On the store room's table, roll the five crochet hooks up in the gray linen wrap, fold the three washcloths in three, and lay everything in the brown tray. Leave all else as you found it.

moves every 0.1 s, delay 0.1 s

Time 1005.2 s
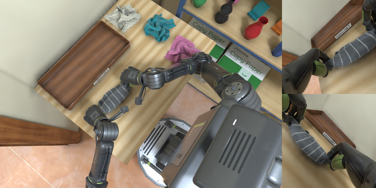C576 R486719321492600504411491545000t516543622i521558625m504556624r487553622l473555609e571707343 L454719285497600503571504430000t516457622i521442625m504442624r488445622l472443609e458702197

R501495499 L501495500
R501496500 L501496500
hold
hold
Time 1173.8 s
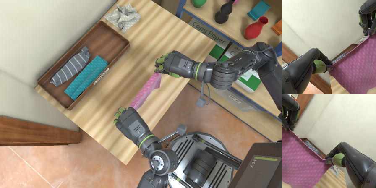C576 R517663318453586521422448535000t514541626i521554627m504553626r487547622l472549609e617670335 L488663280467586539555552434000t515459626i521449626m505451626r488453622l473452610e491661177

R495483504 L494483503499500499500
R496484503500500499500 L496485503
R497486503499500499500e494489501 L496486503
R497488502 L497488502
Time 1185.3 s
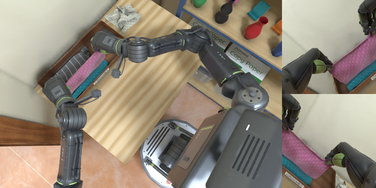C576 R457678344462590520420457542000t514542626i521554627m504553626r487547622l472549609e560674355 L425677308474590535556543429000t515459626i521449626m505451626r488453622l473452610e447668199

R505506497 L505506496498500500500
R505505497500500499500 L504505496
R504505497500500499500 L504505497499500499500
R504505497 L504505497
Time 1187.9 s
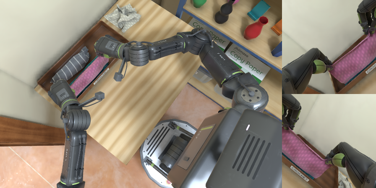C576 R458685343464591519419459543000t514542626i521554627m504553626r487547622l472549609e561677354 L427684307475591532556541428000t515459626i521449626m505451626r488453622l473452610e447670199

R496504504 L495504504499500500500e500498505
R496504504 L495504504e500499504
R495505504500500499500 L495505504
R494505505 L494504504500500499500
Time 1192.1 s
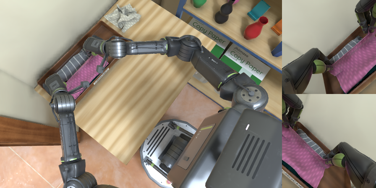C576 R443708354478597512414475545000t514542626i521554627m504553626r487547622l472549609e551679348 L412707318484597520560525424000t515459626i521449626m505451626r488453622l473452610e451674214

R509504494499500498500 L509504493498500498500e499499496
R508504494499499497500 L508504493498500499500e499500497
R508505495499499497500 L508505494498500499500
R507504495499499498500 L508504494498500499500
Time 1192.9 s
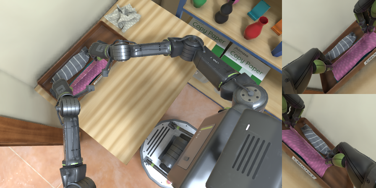C576 R449712350484598508412482543000t514542626i521554627m504553626r487547622l472549609e554681349 L419712313489598515561519423000t515458626i521449626m504451627r488453622l473452610e450675211

L503500498
hold
R501498499
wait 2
R503501499500500499500 L502500498499501499500
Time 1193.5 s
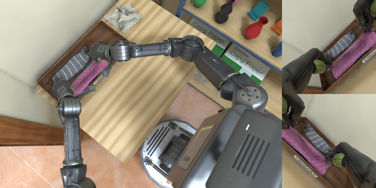C576 R450713349484598508412483544000t514542626i521554627m504553626r487547622l472549609e554682349 L419712312489598514561518423000t515458626i521449626m504451627r488453622l473452610e450675210

R505503498499500498500 L504502497
R505504497499500498500 L504503497498500499500
R504503497500500498500 L504503497
R504502498 L504502497499500499500
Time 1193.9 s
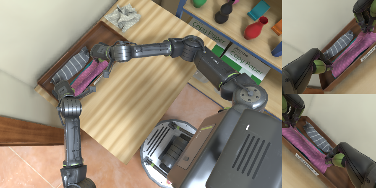C576 R451714348486599506411485544000t514542626i521554627m504553626r487547622l472549609e555682349 L420713312490599512561516422000t515458626i521449626m504451627r488453622l473452610e450675210

R503500498t503521493 Lt502480493
R502500499499500500500t502515495i500491497m501496498r500502500l500502500 L502500498t501486495i500509497m500503497r500498500l499497500
R502499499t502505497i500497498m501500498r500506500l500505500 Lt501496497i500500499m500498498r500494500l499493501
Rt501498498i500505500m500503498r500508500l500507500 Lt500503499i500494501m500494499r500492500l500492500
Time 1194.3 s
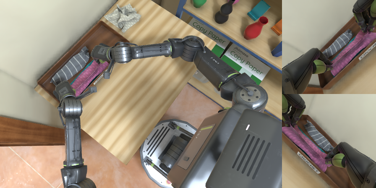C576 R452715348487599506411486544000t514541626i521554627m504553626r487547622l472549609e555682349 L421714311491599511561514422000t515458626i521448626m504451626r488452622l473451610e450675210

Rt501497498i500503499m500503499r500507500l499507500 Lt500503498i499493500m500494499r500493500l500494500
Ri500502499l500505500 Li500492500l500496499
Rr500502500
Ri500499499 Lt500501500i500500499
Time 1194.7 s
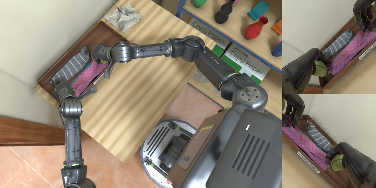C576 R452715348487599506411486544003t515538624i521556625m504556625r487555622l472558609e555682349 L421714311491599511561514422004t515462624i521442626m504444625r488444622l472443609e450675210

Rt500498500i500502500m500502500r500503500l500502500 Lt500502500i500501499m500498500r500498500l500497500
Rl500502500 L502498499
R501498498t500496500i500504500m500504500r500504500l500504500 Lt500504501i500498500m500496501r500496500l500496500
R502498498i500503500 L502498499m500497500
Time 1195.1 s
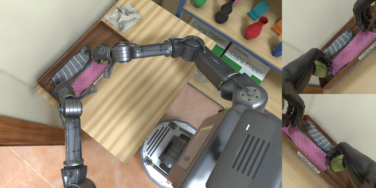C576 R452715348487599506411486544006t515537624i521557625m504557625r487558622l472559609e555682349 L421714311491599511561514422006t515463624i521443625m504443625r488442622l472440609e450675209

R502497498t500496500i500504500m500504500r500504500l500504500 L502497499t500504500i500496500m500496500r500496500l500496500
R503497499 L502496498
R503496499t500497500m500502500l500503500 L502496498t500503500i500497500r500497500
R502495499r500501500 L503495498
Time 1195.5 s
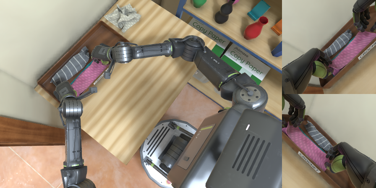C576 R453714347487599506411486544014t515532624i521562625m504562625r487562622l472564609e556682349 L422713310491599511561514422014t515467624i521439625m504438625r488438622l472436609e450675209

R502494498i500501500m500501500r500501500 L503494499m500499500l500499500
R502493498 L502492498
R503491498 L502491498
R503490498 L502490498
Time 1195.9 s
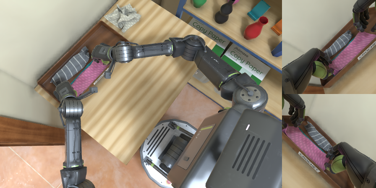C576 R453712347487599506411486544017t515531624i521563625m504563625r487563622l472566609e556682350 L423712310491599511561514422017t515469625i521437625m504437625r488437622l472435609e450675209

R503489498 L503489498
R503488498 L503488497
R504485497 L504486497
R505483496 L505483497
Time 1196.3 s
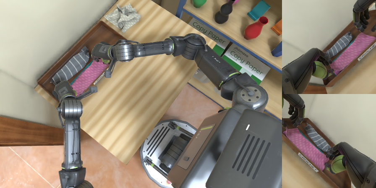C576 R454708346487599506411486544017t515531624i521563625m504563625r487563622l472566609e556680350 L423707309491599511561514422017t515469625i521437625m504437625r488436622l472435609e449673208

R506481496 L506481496
R506479495 L507479496
R506480495e499488504 L506480496
R504487497e499491503 L504486497
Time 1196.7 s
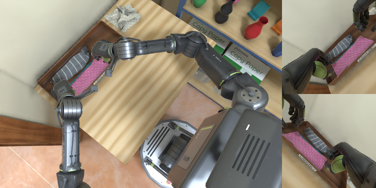C576 R457700344487599506411486544017t515531624i521563625m504563625r487563622l472566609e556676352 L426699308491599511561514422017t515469625i521437625m504437625r488436622l472435609e448669207

R502494499
hold
hold
hold
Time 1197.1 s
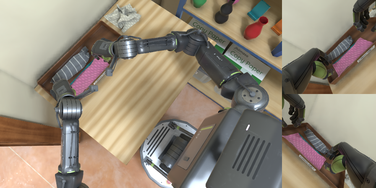C576 R457698344487599506411486544017t515531624i521563625m504563625r487563622l472566609e556675352 L426697307491599511561514422017t515469625i521437625m504437625r488436622l472435609e448669207

R505497504500501500500 L499507502498500499500t500498500r500502500l500502500e501500505
R510496509i500501500l500499500 L496516504497500498500t501494499i500502500m500501500r500505500l500505500e502502509
R512496511500502500500t501504500i500498500m500499500 L495520505497500497500t500495500i500504500m500504500e502503510
R512496512500503500500t500501500r500499500l500498500 L496520505497500497500t500495500i500505500r500505500l501505500
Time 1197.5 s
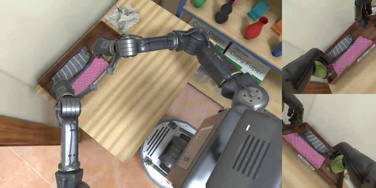C576 R459697346487599506412486545017t515531624i521563625m504563625r487563622l472565609e558674353 L425700308493599509561512421015t515467625i521438625m504437625r488438622l472436609e448669208

R512496512500503500500t501503500i500499500l500499500 L496517504497500498500i500505500m500505500
R512496512500503500500t500500501i500499500m500498500r500498500l500498500 L497516503498500499500t500495500i500505500m500505500r500505500l500505500
R513497512500502500500t500503500i500499500m500499500l500499500 L498515503498499499500t500495500i500505500m500505500r500505500l500505500
R513497513500503500500t500501500i500498500m500498500r500498500l500498500 L498514502t500495500i500505500m500505500r500505500l500505500
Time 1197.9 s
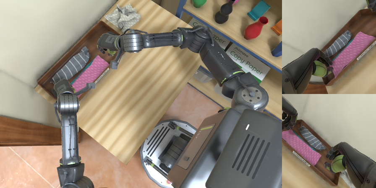C576 R464696351488599506414486548013t515533624i521562625m504562625r487562622l473564609e562674355 L423709310496600505561506421004t515462625i521444625m504443625r488444622l473442609e449671212

R513498514500503500500t500504499 L498512502499500499500t500496500i500505500m500505500
R514498515501503500500t500502500i500497500m500497500r500497500l500497500 L498512501t500496499i500502499m500501500r500502500
R514498515501503500500t500503500i500499500m500499500l500498500 L499510500t501491497i499505498m500501499
R514498516500504500500i500496500m500496500r500496500l500496500 L500509499t501489496i499507497m500502499
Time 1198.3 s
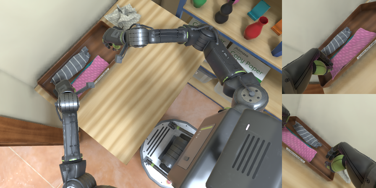C576 R469695358488599507416486552008t515536624i521559625m504560625r487560622l473562609e567674357 L422715311498600503562503421000t515458625i521447626m504448625r488449622l472447609e450673214

R515499517500504500500i500499500m500499500 L500508499t501494498i500503499m500501500
R516499518500504500500t500506498i499496499m500498499r500495500l500495500 L501508500t501495499i500502499
R516499518500504500500t500503500i500496500m500495500r500494500l500495500 L501506500i500501499
R515499516500504500500m500496500 L500504500t502491498i500503499r500504500l500504500
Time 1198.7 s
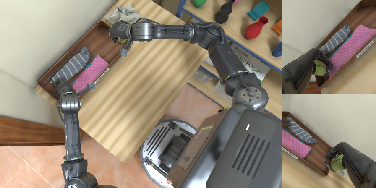C576 R476695366488599508419486557001t515540623i521556625m504557625r487555622l472556609e575674360 L422719311498600503562503421000t514459625i521450625m504448625r488449622l473447609e451676214

R513499515500504500500t500500502i500497501m500496501 L499501500t502485495i500506497m500503498
R512499514500503500500t500502501i500496500m500497500l500499500 L498499501t503482494i499507497
R511499513500503499500t500504499i500497499m500499500 L497498501m500504498
R510500512500504499500t501511496i499493497m500496498e508496502 L497499501i499507497
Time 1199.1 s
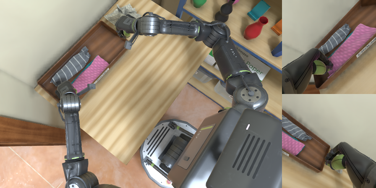C576 R482695373489599509422486561000t515541625i521552626m504552625r487551622l472553609e580673360 L421720312498600503562503421000t513457625i521451625m504449624r488453622l472451609e451676215

R510500512500504500500t501516494i499491497m500495498 L497499501
R510500512500503500500t501506498i499495499m500498500 L497499502
R511501513500503500500t501503499i500496499 L498498501
R512501514500504500500 L499498500t503484494
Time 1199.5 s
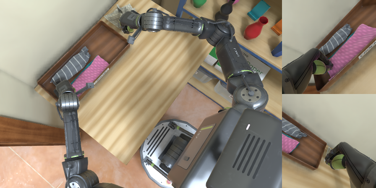C576 R485696378490599509425486565000t515544624i521552626m504550625r487551622l472553609e583672361 L420720313498600503562503421000t513456625i521451625m504449625r488453622l472451609e452675217

R513502516501505500500t501503499 L500494499
R513503518501505500500 L500490499
R512504519500504500500i500497499 L500485499
R511505518500504500500t500504499 L501482499
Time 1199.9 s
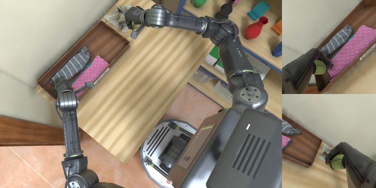C576 R491697387490599510430486570000t515542624i521552626m504550625r487551622l472553609e588672361 L419718313498600503562503421000t513456625i521451625m504449625r488453622l472451609e451674217

R508505514500503500500 L502480498
R505504511500503500500 L502480497t502499499i499500500m500500501r500496500l500497500
R504503509 L504479495t502501499i500499500l500496500
R503503508t500503499 L507478493i500499500l500497500e496489495
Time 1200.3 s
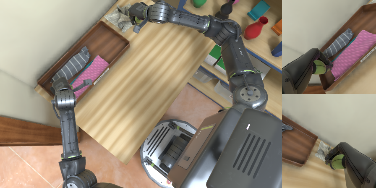C576 R494700393491599510433487573000t515542624i522552626m504550625r487551622l472553609e589673361 L420711313498600503562504421000t513457625i521451625m504449625r488452622l472450609e450671217

R502503507501501500500 L509477492t501497499m500501500
R501503506501502500500 L511477491m500501499
R500502504 L512475490t501495499
R499502503 L512476490t501496499
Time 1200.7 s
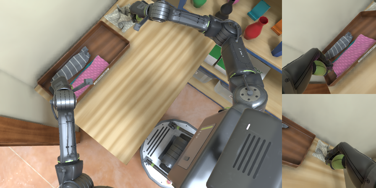C576 R495702397491599511435486575000t515542624i522552626m504550625r487551622l472553609e590673361 L424700310498600503562504421000t513460625i521451625m504449625r488449622l472447609e448666213

L508484493
R500500499500500500500 L503494496
hold
Rt501504499i499497499
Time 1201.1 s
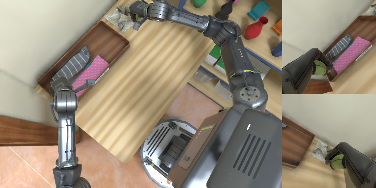C576 R494703397491599510435486575000t515542624i522552626m504550625r487551622l472553609e589673361 L427695308498600503562504421000t513459625i521451625m504449625r488449622l472447609e448665212

R501498499
hold
hold
R500498498 Li501498500
Rt500503499i500497499
hold
L500499498t501497499
hold
hold
Rt501504499
hold
hold
hold
hold
Lt501496499
Rt500503499
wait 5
Rt501504499
hold
Lt501497499
hold
Rt500503499
hold
Lt501496499
hold
hold
hold
Rt501504499
hold
hold
hold
Rt500503499
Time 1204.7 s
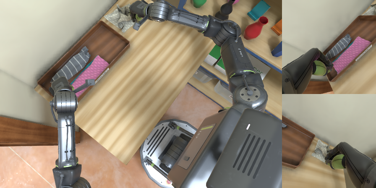C576 R494703397491599510435486575000t515542625i521552626m504550625r487551622l472553609e589673361 L427695308498600503562503421000t513459624i522451625m504449625r488449622l472447609e448665212

hold
hold
hold
hold
hold
hold
hold
Rt501504499
hold
hold
hold
Rt500503499
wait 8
Rt501504499
hold
hold
Rt500503499
hold
hold
hold
hold
hold
hold
Rt501504499
Li500499500
hold
hold
Rt500503499
hold
hold
R497505503499501499500
R493513509498501498500
R491517512497501498500 Li500498500
R491517511497502498500
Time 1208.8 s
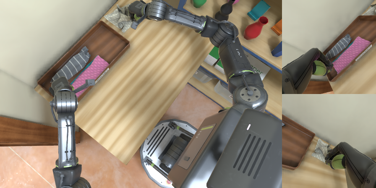C576 R493706400493599508435489576000t514542625i521552626m504550625r487551622l472553609e587674361 L427695308498600503562504421000t513459624i522451625m504449625r488449622l472447609e448665211

R492516509498502498500
R494515508499501498500 Lt501497499
R495514508499501499500
R495514506t501504499
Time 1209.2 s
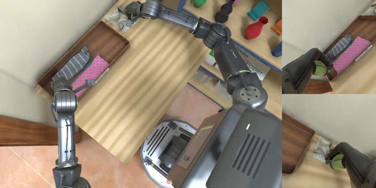C576 R489714404496600505437494577000t514542625i521552626m504550625r487551622l472553609e580676360 L427695308498600503562503421000t513459624i521451625m504449625r488449622l472447609e448665212

R496514504499500499500
R497513503 Lt501496499
R497512503t501503499e493501498
R497512502500500500500
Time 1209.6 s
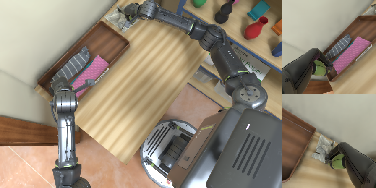C576 R488720407497600503437496577000t515542625i521552626m504550625r487551622l472553609e577678358 L427695308498600503562503421000t513459624i521451625m504449625r488449622l472447609e448665211

R498510501t501509497i499494498m500498499r500496500l500496500
R499509500t502514495i499491497m500497499
R500507499500500500500t502515494i499491496m500496498 Lt501497499
R500506499i499490496
